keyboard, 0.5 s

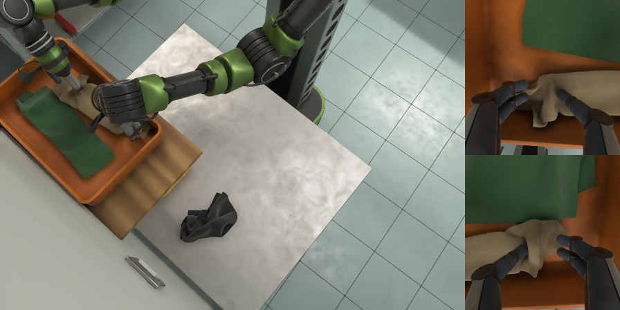R -424 950 474, -5 100 -5, -75 0 66, 44, tips 0 -31 146, 12 30 147, -12 30 146. L -277 952 363, -4 100 -4, -75 0 66, 44, tips 0 31 146, 12 -30 146, -12 -30 147. Base. Camera 2141, 0 96 28, 100 0 0

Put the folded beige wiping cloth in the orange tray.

R> a3 r16 w3 k1 j1 L> d3 r16 s3 k2 j1
